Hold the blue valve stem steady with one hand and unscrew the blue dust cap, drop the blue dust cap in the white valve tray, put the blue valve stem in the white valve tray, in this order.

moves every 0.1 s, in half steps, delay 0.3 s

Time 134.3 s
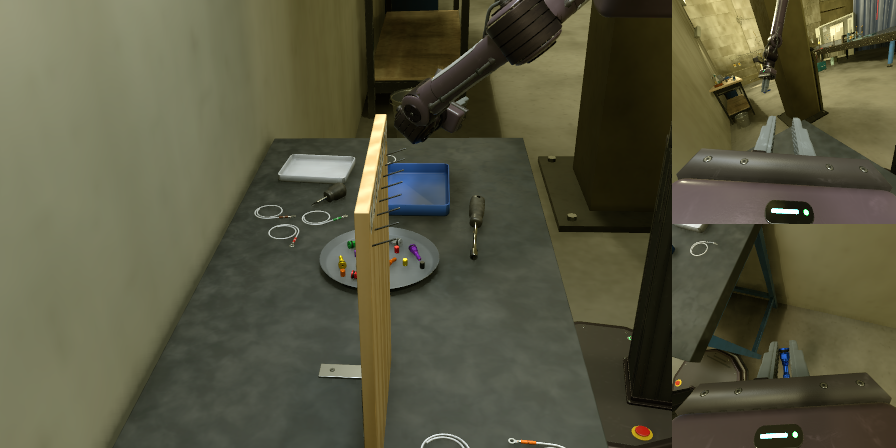C529 R605650754440579487479500598015e681530741 L564631629553507584577536448022e572569524

Re499504498 Le499508496
R501496498e501502498 Le500512494
Re501502498 Le500514494
Re501504496 Le502516491
Re503506495 L501496498e501518489
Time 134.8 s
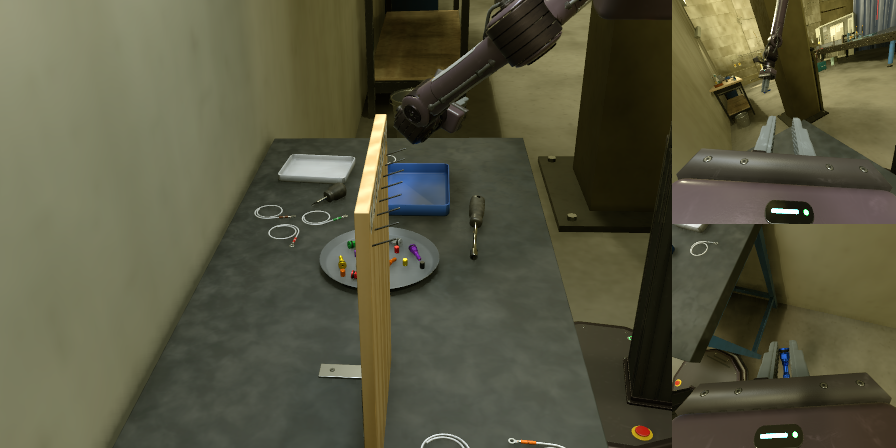C529 R604650754440579487479500598015e681530741 L564631629553507584577536448022e572570523

Re502506493 Le501520487
Re502506491 Le502522487
R501496498e502506491 Le502526487
Re503506489 Le502526487
Re503510489 Le502528487
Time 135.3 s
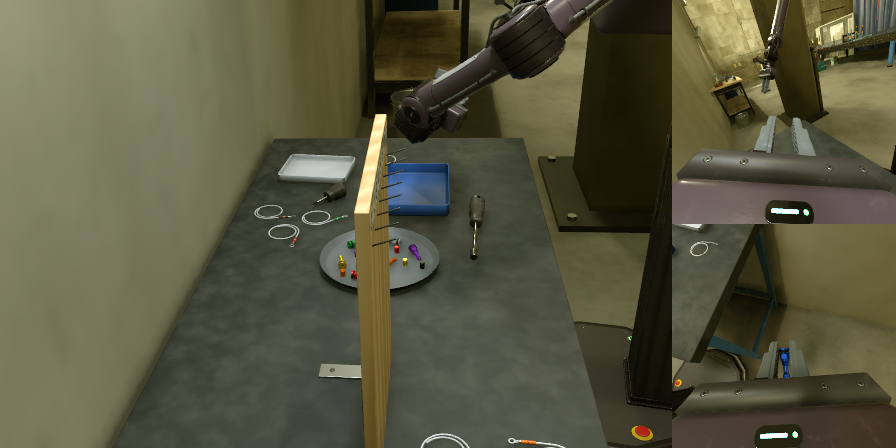C529 R604650754440579487479500598015e681530739 L564631628553507584577536448022e573575519

Re504510486 Le505528488
Re504510486 Le503528489
Re504512486 Le503528489
Re504512486 Le504530491
Re504512486 L501500498e504528491
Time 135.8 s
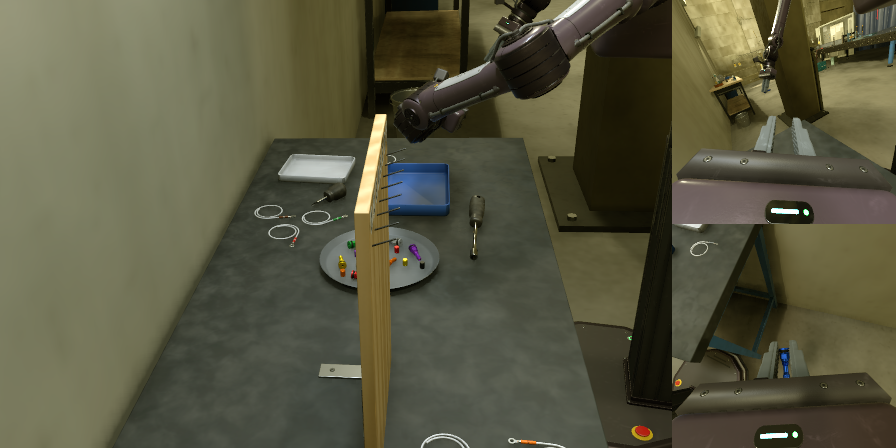C529 R604650754440579487479500598015e683532735 L564631628553507584577536448022e574582515

Re504514484 Le504528491
Re504514484 Le504528491
Re504514486 Le504526493
R501498498e503512489 Le503522495
R502500499e502512491 L501500498e501518498
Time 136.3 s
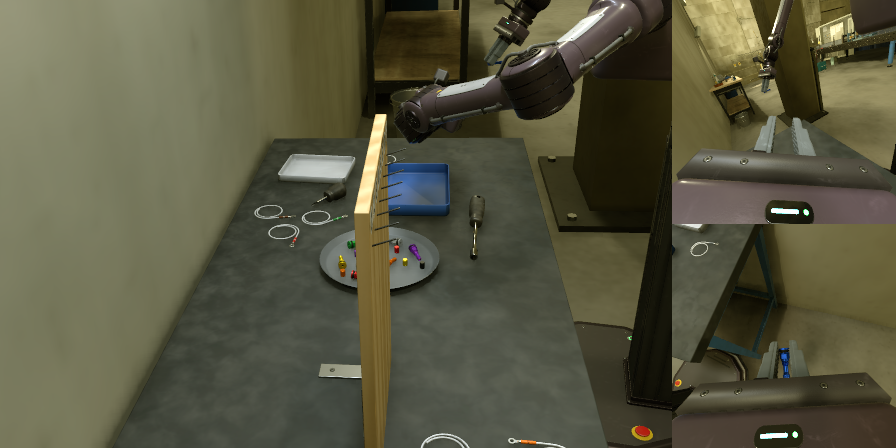C529 R604650754440579487479500598015e684535730 L564631629553507584577536448022e576590512

Re500510494 Le499514498
R501500498
L501500498
hold
hold
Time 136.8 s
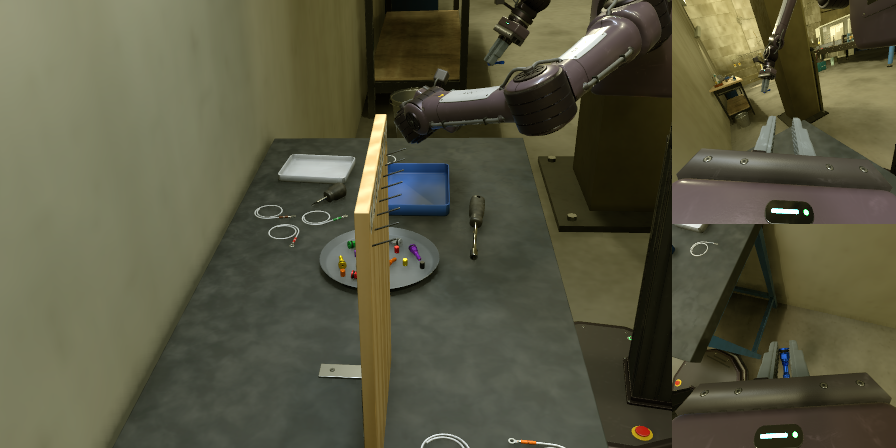C529 R604650754440579487479500598015e685537728 L564631628553507584577536448022e577594510

hold
R493496483496506499500 L498498499500494506500
R482494466490512501500 L494496502499488511500
R469490449485516500500 L494492502498484515500
R458488435479520500500 L493492504495482520500
R454488426477524498500 L489492505496480522500
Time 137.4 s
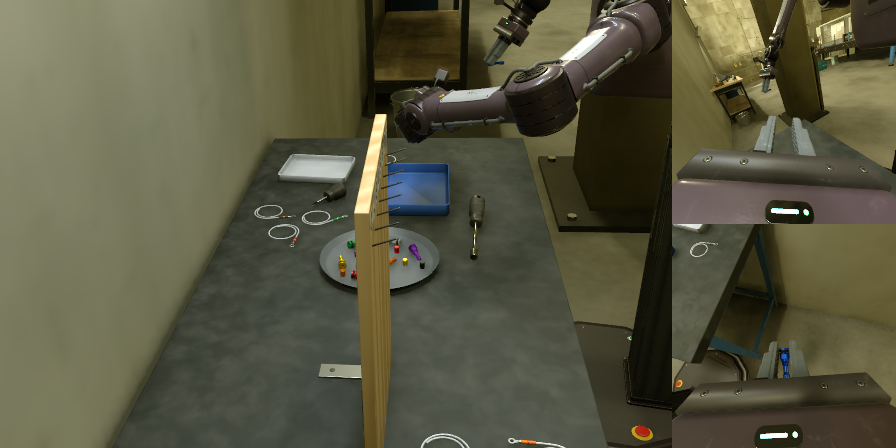C529 R603650752440579487482503598015e685537727 L563631629551509586578538450022e578593509

R451488423475526499500 L487492506496480522500
R448488421473528499500 L489492505494480523500
R448488419473528499500 L489490505494480523500
R450486421475526499500 L489492505494480523500
R450486421475526499500 L489492505492482523500
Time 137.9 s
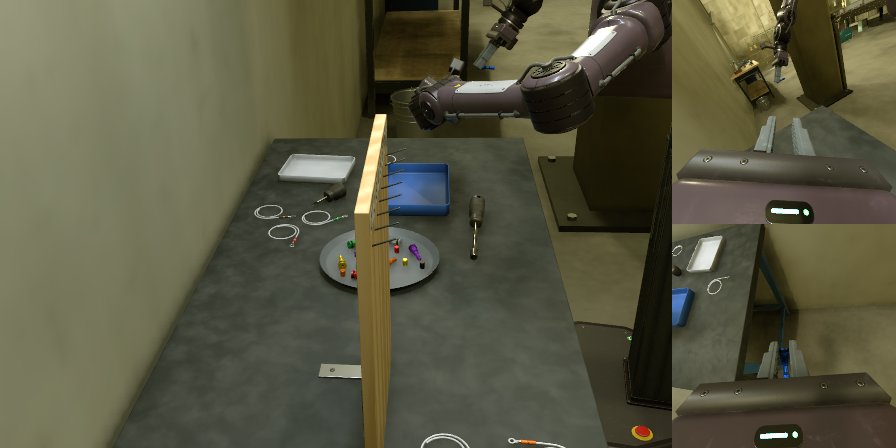C529 R590647734437576484504523597015e687541729 L560629631532520593577551462022e583590504

R450488421472526498500 L489492505492482523500
R448488421472526498500 L489492505492482521500
R448488421472526498500 L489492505490482522500
R450488421472526498500 L489492505490482522500
R451486423472524498500 L489492505490484522500
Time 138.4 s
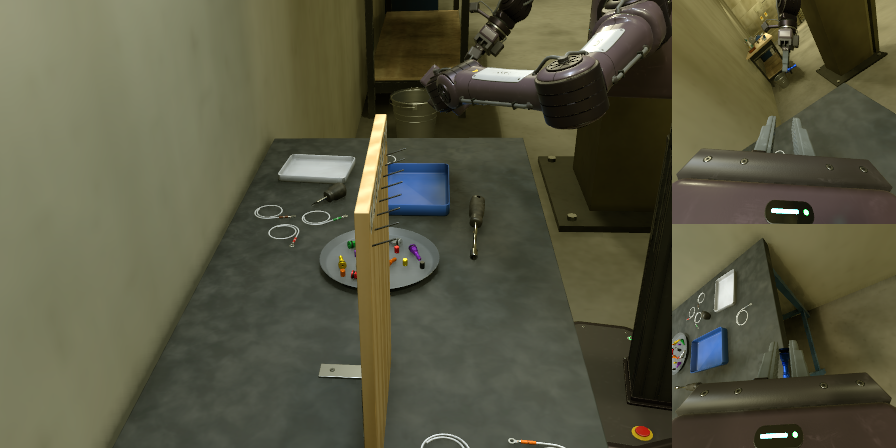C529 R576644712434573481528547584015e684554737 L557627633509532594570565471022e586587500

R451486423472524498500 L489492505488484522500
R451488423470526498500 L487494506488484522500
R450488421470524496500 L487494506488484522500
R450488419472522496500 L487494504488484522500
R450486419472522496500 L487496504485484521500
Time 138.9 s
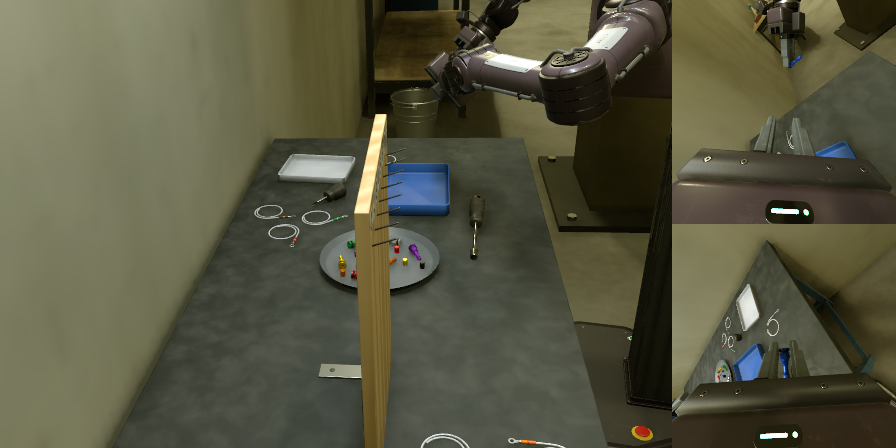C529 R561641691431569478547566559015e673591742 L553625635486541590560576474022e586586501

R450486419472524496500 L489498505485484521500
R450488421472524496500 L490498507485484521500
R453488424472522496500 L487500506483484520500
R457488431474518497500 L487500506483484520500
R465490442477516498500 L491502505486486516500
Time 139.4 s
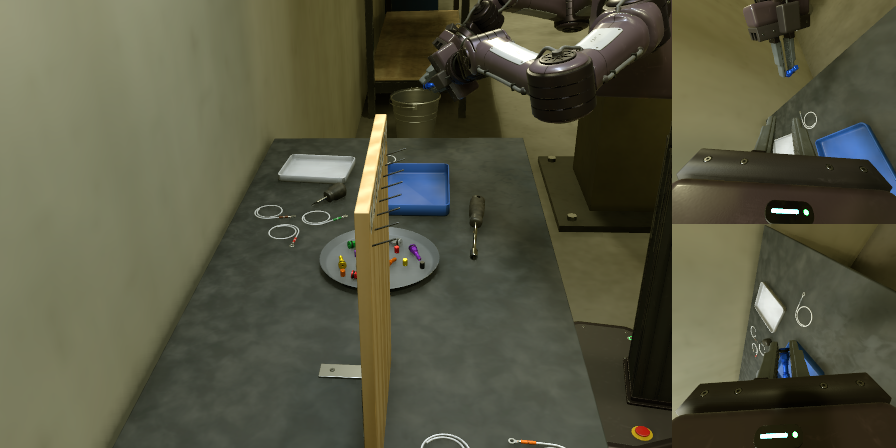C529 R546638669428565476560576527015e649617731 L549625636464547581547584472022e580586505

R472492452480514497500 L493502504487488514500
R479492464485510498500 L497502503489492512500
R487494475489506499500 L498502501492494509500
R494496487 L500500500
hold
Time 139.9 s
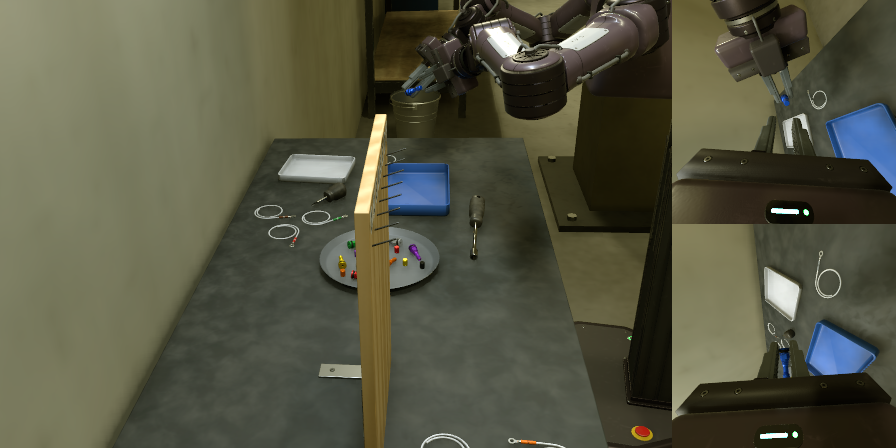C529 R535636653426562473564576500015e634625720 L545625638447551568538586465022e572587514

hold
hold
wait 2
R502500501500502500500 L503500503
hold
R502500501
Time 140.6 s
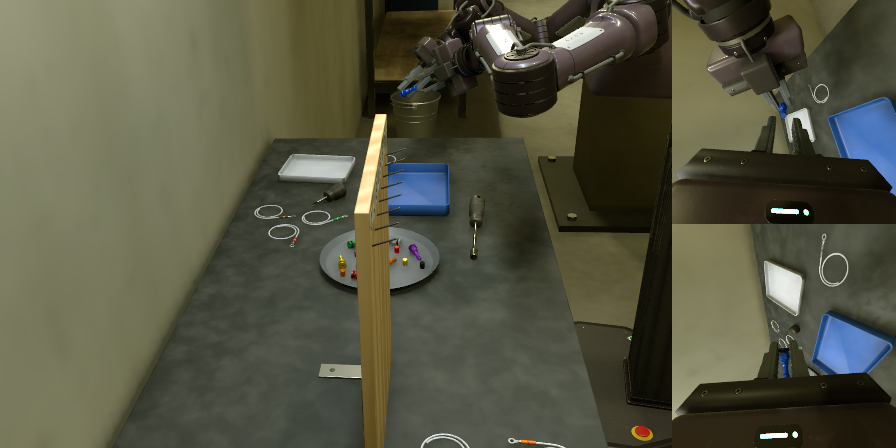C529 R534635651426562473565576496015e633626719 L545625638444551566536586464022e571587515

hold
hold
L492506509498498501500
L482514518499496502500
L479518523499496502500
L483516520
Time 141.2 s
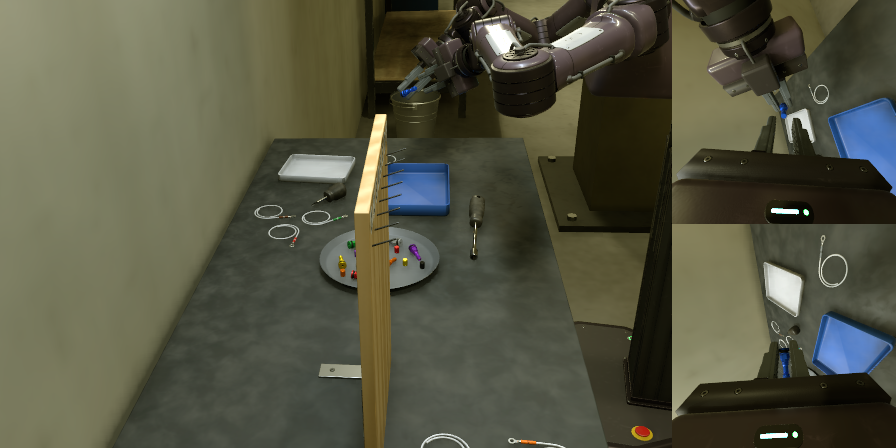C529 R534635651426562473565576496015e633626719 L544626639444551565536586464022e570588516

L489510513501498502500
L494506508501498502500
L497502505
hold
hold
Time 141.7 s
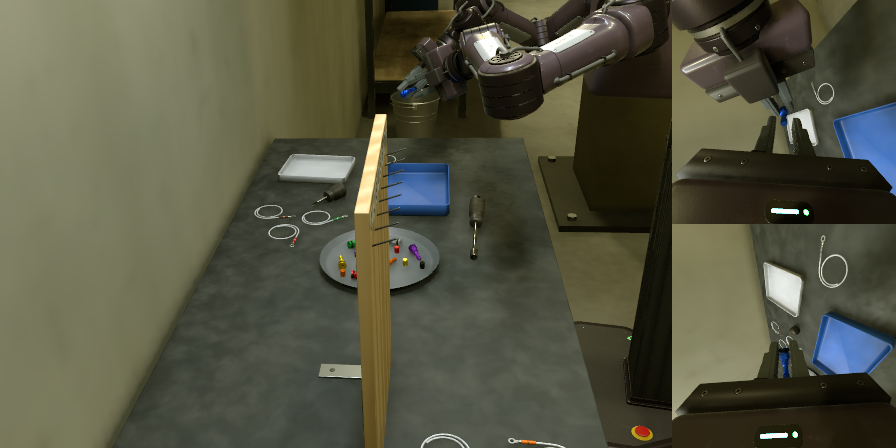C529 R534635651426562473565576496015e633626719 L539630644441550563536586464022e567590521

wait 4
L502496499
hold
hold
hold
L502498499500500500478
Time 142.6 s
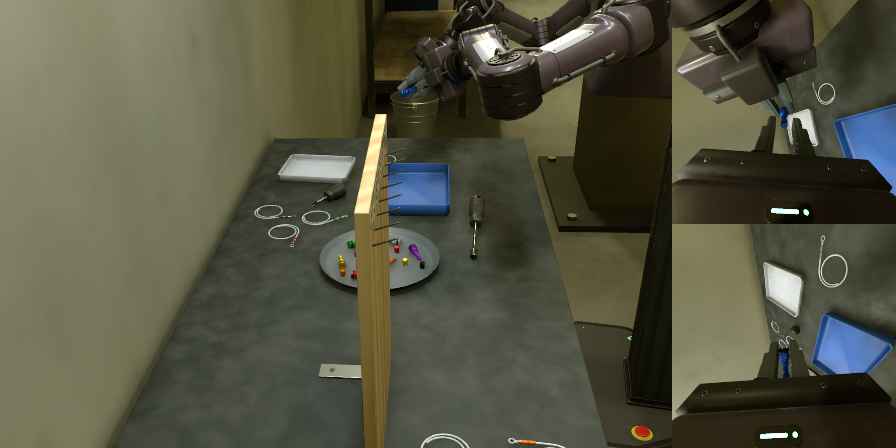C529 R534635651426562473565576496015e633626719 L539630644441550563536586464022e567590522

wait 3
L502498499
hold
Le495488505
Le492472509
Le489464505
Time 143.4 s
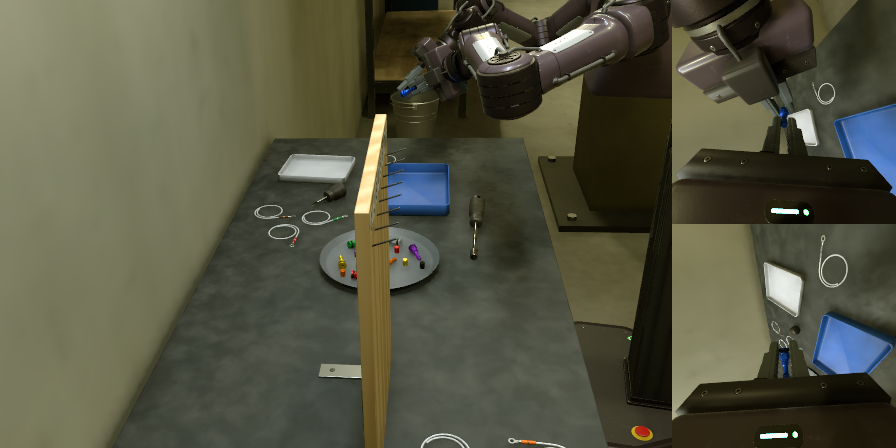C529 R534635651426562473565576496015e633626719 L539630644441551563536586464009e567590522

Le492462509
Le492464509
L504498499510490491500e495472510
L504498499535470463500
L502498499556452440500
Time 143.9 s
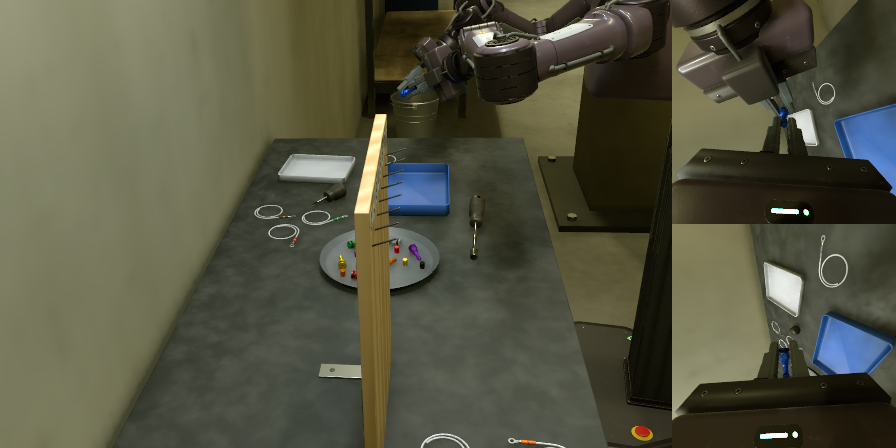C529 R534635651426561473565576496015e633626719 L539630644441551563536586464009e565581523

L502498499564446432500
L502498499566446431500
L502496499564444434500
L502496499564444434500
L502496499566444433500e507526496
